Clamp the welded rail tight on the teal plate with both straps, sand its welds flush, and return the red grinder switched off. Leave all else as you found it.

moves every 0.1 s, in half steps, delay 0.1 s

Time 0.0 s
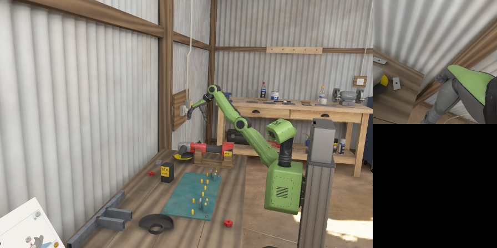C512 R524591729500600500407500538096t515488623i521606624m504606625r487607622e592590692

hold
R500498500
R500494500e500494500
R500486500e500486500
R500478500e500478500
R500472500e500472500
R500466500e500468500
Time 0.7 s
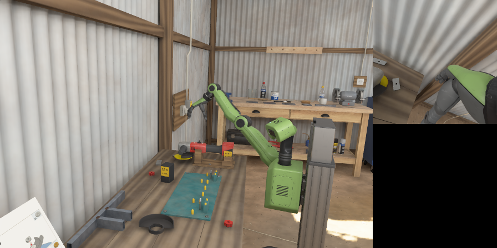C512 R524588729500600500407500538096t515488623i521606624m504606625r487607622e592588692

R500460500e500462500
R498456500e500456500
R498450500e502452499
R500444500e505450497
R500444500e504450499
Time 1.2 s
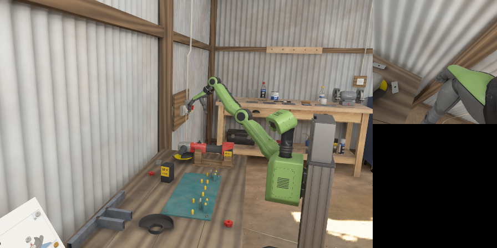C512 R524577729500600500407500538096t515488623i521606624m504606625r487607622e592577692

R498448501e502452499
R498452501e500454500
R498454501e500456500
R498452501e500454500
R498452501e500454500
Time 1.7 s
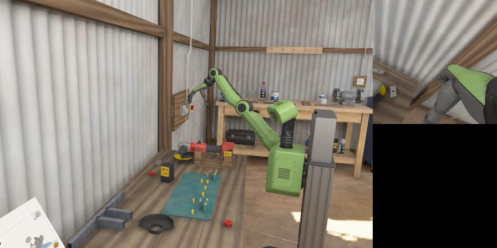C512 R524562729499600500408499538096t515488623i521606624m504606625r487607622e592561692

R498450500e500454500
R498452500e500454500
R498452501e502454500
R498450501e502454500
R500452502e500456500
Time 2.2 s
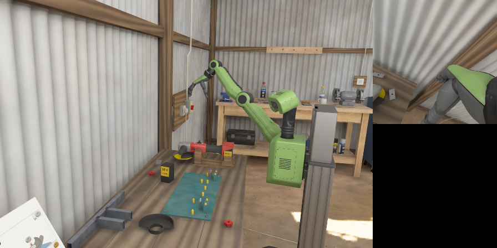C512 R524551729499600500407499538096t515488623i521606624m504606625r487607622e592551692

R498452501e500456500
R498452501e500454500
R498450501e502454499
R500450500e502454499
R498454500e500456500
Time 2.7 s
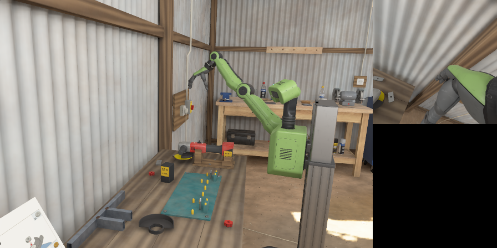C512 R524539729499600500408499538096t515488623i521606624m504606625r487607622e592539692

R498454501e500456500
R498452501e500456500
R498450501e502454500
R498452501e500454500
R498450500e502454499
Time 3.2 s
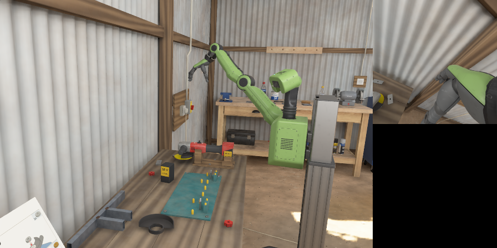C512 R524526729499600500408499538096t515488623i521606624m504606625r487607622e592526692

R498452500e500454500
R500450502e502454500
R500454502e500456500
R498450501e502454500
R498452501e500454500
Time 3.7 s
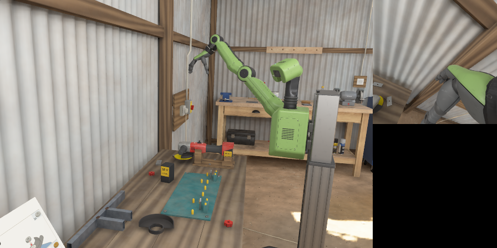C512 R524514729499600500408499538096t515488623i521606624m504606625r487607622e592514692

R498452500e500454500
R498454500e500456500
R498452501e500454500
R498452501e500454500
R500454500e500456500
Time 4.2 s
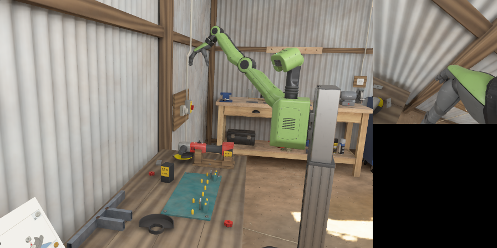C512 R524500729499600500408499538096t515488623i521606624m504606625r487607622e592499692

R500462500e498460501
R498470501e498466501
R498476501e498476501
R500484500e500484500
R500490498e500492500
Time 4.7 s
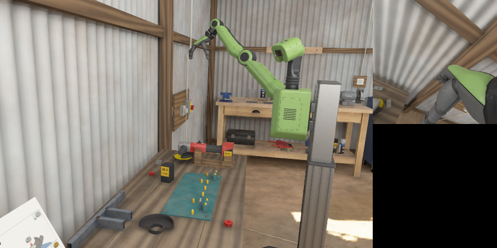C512 R524492729500600500407500538096t515488623i521606624m504606625r487607622e592491692

hold
hold
hold
B500500501
B500500504
B500500510
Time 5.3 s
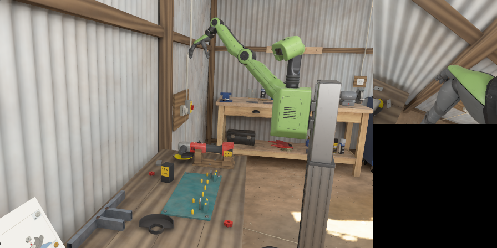C512 R524491729500600500407500538096t515488623i521606624m504606625r487607622e592491692

B500500517
B500500523
B500500528
B500500533
B500500539
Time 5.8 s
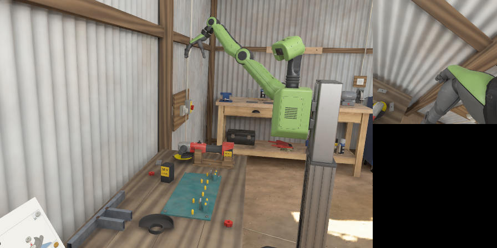C512 R516491721500600500405500532096t515488623i521606624m504606625r487607622e586490688

R499500497 B500500545
B500500550
B500500554
B500500559
B500500563
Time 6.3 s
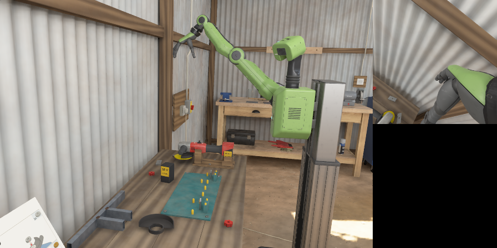C512 R497491694500600500401500513096t515488623i521606624m504606625r487607622e571490674

R499500497 B500500567
B500500570
B500500574
R501498498 B500500577
B500500580
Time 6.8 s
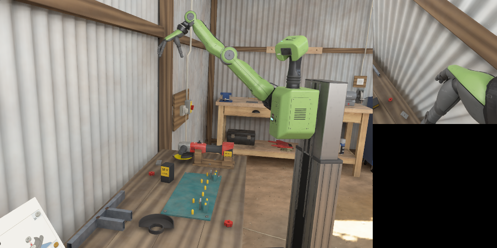C512 R480491653500600500401500487096t515488623i521606624m504606625r487607622e556490652

B500500582
B500500584
B500500585
B500500586
B500500587
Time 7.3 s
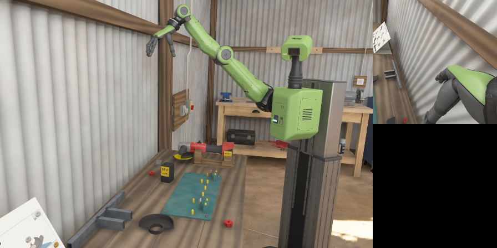C512 R474491606500600500408500460096t515488623i521606624m504606625r487607622e548490629

B500500588
B500500588
B500500587
B500500585
B500500583
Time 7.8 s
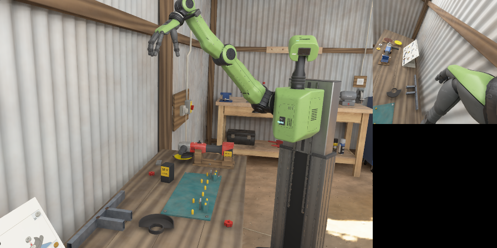C512 R484491551500600500426500433096t515488623i521606624m504606625r487607622e546490597

B500500582
B500500581
B500500578
B500500574
B500500570
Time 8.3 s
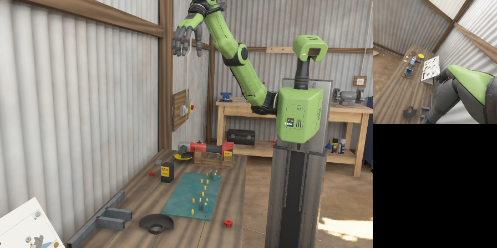C512 R508491506500600500450500414096t515488623i521606624m504606625r487607622e554490568

B500500567
B500500564
B500500559
B500500554
B500500549
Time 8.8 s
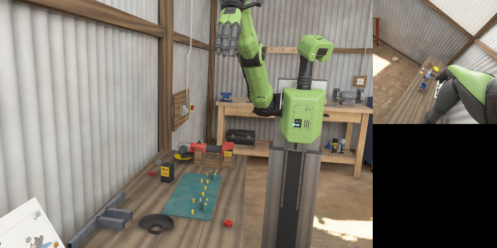C512 R540491474500600500474500403096t515488623i521606624m504606625r487607622e569490545

B500500544
R497500501 B500500539
B500500534
R499498502 B500500528
R499498502 B500500522
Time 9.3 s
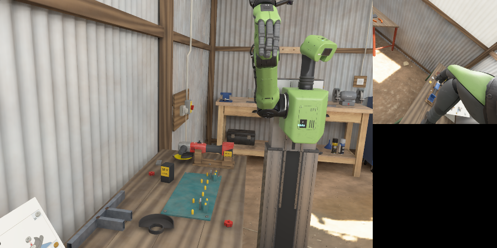C512 R560491461500600500488500401096t515488623i521606624m504606625r487607622e577490536

B500500516
R496500502 B500500510
hold
B505500498
B514500493
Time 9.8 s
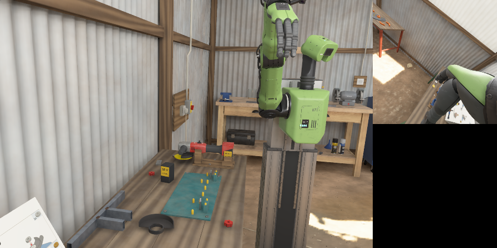C512 R567491457500600500493500400096t515488623i521606624m504606625r487607622e581490533

B525500487
B535499481
B544499476
R498502496 B552499473
B559498470
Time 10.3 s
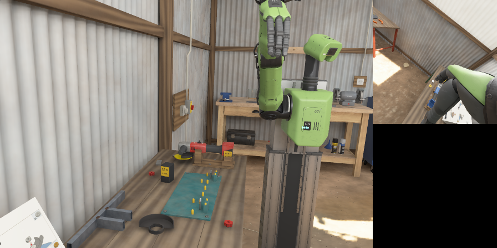C512 R558491447500600500488500401096t515488623i521606624m504606625r487607622e576490522

B563498466
B566498466
B568498465
B568498464
R499500502 B566498466
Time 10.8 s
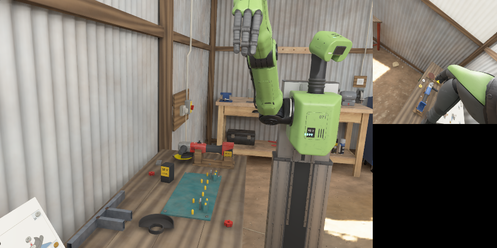C512 R534491425500600500476500403096t515488623i521606624m504606625r487607622e561490497

B562498468
B556498471
B549498475
B541499480
B532499485
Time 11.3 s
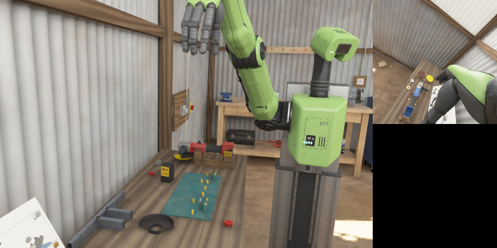C512 R507491406500600500464500407096t515488623i521606624m504606625r487607622e543490473

R506498502 B521499490
B510499495
R505496505
hold
hold
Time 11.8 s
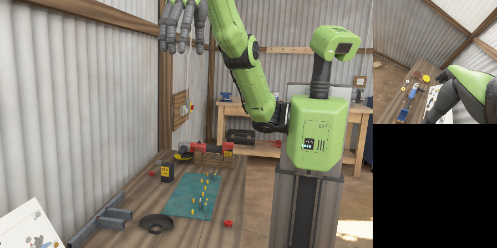C512 R502491401500600500462500408096t515488623i521606624m504606625r487607622e540490469

hold
hold
hold
hold
hold
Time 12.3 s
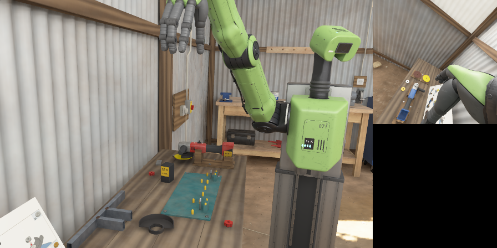C512 R502491402500600500462500408096t515488623i521606624m504606625r487607622e540490470

hold
B500500500
E490503
E467511
E434521
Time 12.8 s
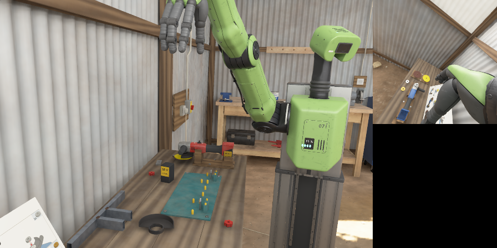C512 R502491402500600500461500408096t515488623i521606624m504606625r487607622e540490470

E401532
E374540
E357545
E352547
E360545
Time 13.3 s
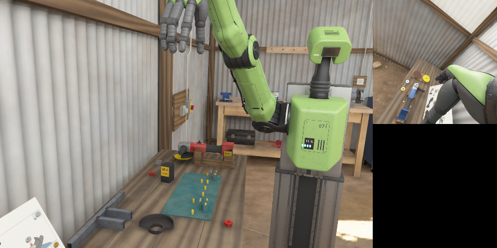C512 R502491402500600500461500408096t515488623i521606624m504606625r487607622e540490470

E380539
E410529
E446517
hold
hold
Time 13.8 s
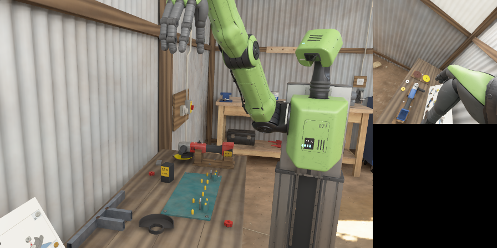C512 R502491402500600500461500408096t515488623i521606624m504606625r487607622e540490470

hold
hold
hold
hold
R478516503499508494500
R453534509500518490500
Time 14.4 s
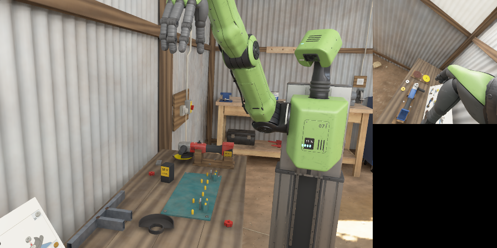C512 R501492402501600500460500409096t515488623i521606624m504606625r487607622e539491470

R432552513499526484500
R421564518501530483500
R423568524501532483500
R428568528502534484500
R430566529501534486500
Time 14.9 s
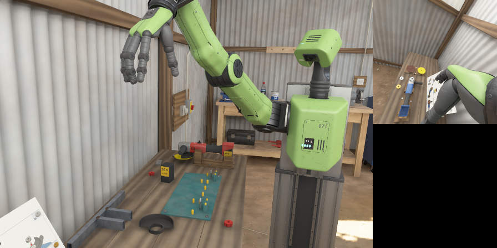C512 R484506407515599498439508421096t515488623i521606624m504606625r487607622e528503467

R431568531500536487500
R433570532500536490500
R436570531500536490500
R439568534500536493500
R444568537500536493500
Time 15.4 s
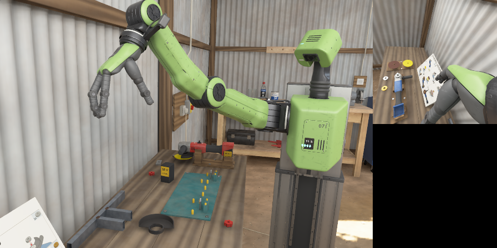C512 R466524415524597491418516445096t515488623i521606624m504606625r487607622e517520468

R447568540502536494500
R450568540502536494500
R452568539502536494500
R454566540501536496500
R457566543502538497500
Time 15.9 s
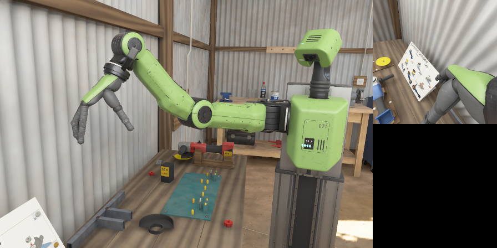C512 R452542425525595484405521476096t515488623i521606624m504606625r487607622e509536472

R460566545502538497500
R462564546502536497500
R465564546502536497500
R469564547502536497500
R472564547504538498500
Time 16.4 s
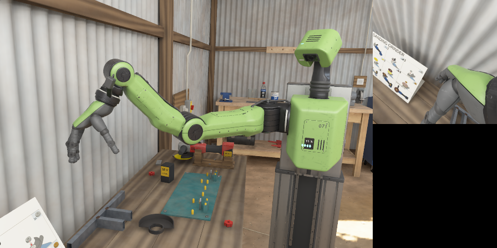C512 R441560437522595478404524510096t515488623i521606624m504606625r487607622e503550479

R472562549504538498500
R475562549504536498500
R477560550504536498500
R478560549504536498500
R480560550504536501500
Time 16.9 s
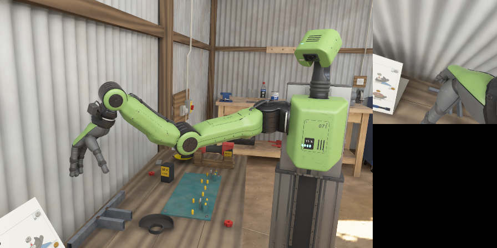C512 R433578451515596474415525546096t515488623i521606624m504606625r487607622e500562489

R484560551504538501500
R487558550504538501500
R487556550506536499500
R488556551506536499500
R491556551506536502500
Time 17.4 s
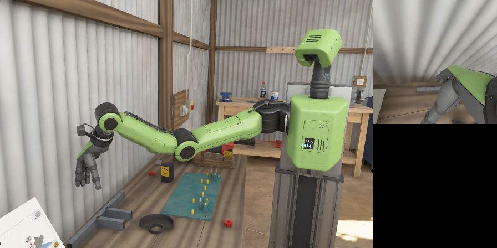C512 R428592463507597475433523571096t515488623i521606624m504606625r487607622e499568495

R494554551506536502500
R496552552506536502500
R498552552506536502500
R501552551508536503500
R504548554508536503500
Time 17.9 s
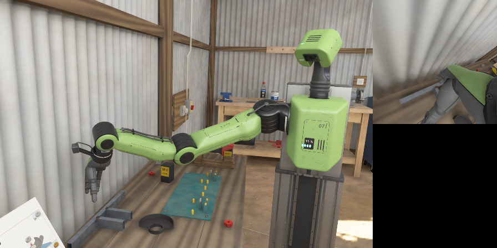C512 R426607477497598480461517590096t515488623i521606624m504606625r487607622e499573501

R507546553509538502500
R510544550509536502500
R512542547509536502500
R516540548510536503500
R518538549512536504500
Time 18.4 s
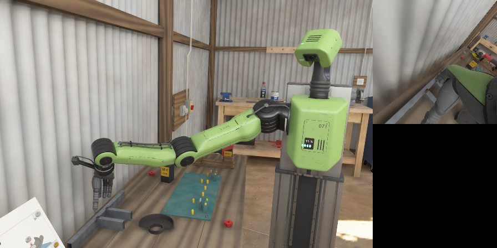C512 R428619491489599490493509599096t515488623i521606624m504606625r487607622e500577505

R519536547512534504500
R517532543512532504500
R515524537509526504500
R512516527508518503500
R506508515504508501500
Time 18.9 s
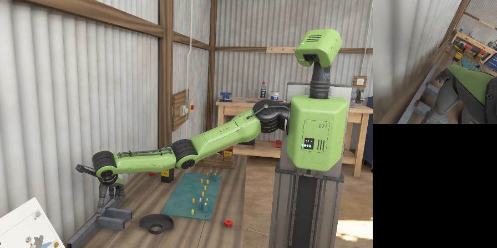C512 R432627502484599503521500598096t515488623i521606624m504606625r487607622e501581508

R504502505
hold
R501498498500500500500
hold
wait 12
R499518512503500502500
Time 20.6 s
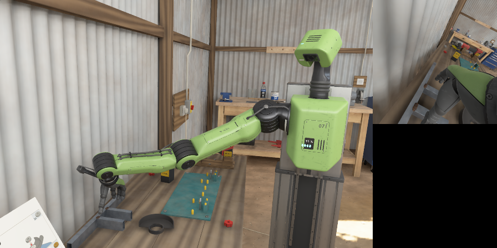C512 R433628504484599505523499597096t515488623i521606624m504606625r487607622e501581508

R497536520505502506500
R498548516505502506500
R501548506502500504500
R502544501500498503500
R500536500
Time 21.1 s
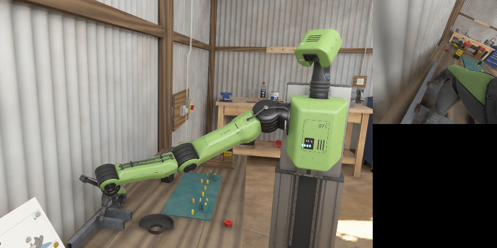C512 R432638507480598508524497597096t515488623i521606624m504606625r487607622e502584509

R500520500499500502500
hold
R501500498
R501500498
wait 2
Rt500505501i500495501m500495500r500495500
hold
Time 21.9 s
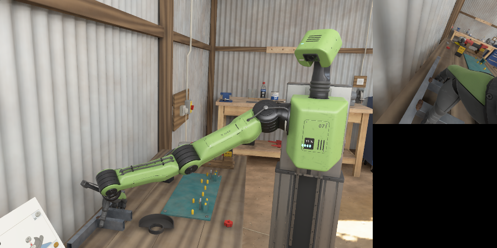C512 R432642507479598507524498597096t515488623i521606624m504606625r487607622e503586508

Ri500494501m500495500r500495500
Ri500494500m500495500r500495500
Rm500495500r500495500
Ri500496500m500495500r500495500
Ri500495500m500495500r500495500
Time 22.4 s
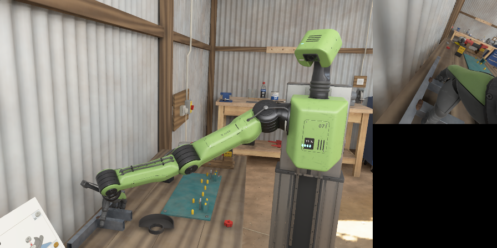C512 R432642507479598507523498597089t515492624i521595625m504597625r488597622e503586508

Ri500495500m500495500r500495500
Ri500501500m500495500r500495500
Ri500501500m500495500r500495500
Rt500514503i500493501m500498500r500499500
Rt501527503i500485501m500495500r500497500
Rt501537501i500481500m500491499r500495500
